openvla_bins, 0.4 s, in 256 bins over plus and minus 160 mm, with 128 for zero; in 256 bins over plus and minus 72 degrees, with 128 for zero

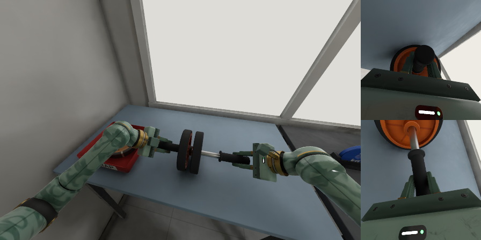R 219 153 468, -54 19 82, 20 -92 35, 31. L -54 117 527, 72 33 61, 19 -94 29, 31. Base. Head 10 38. Camera 496, 0 -79 -62

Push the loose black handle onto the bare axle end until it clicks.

102 125 133 128 128 128 1 128 128 128 128 128 128 0 128 128 128 128 128
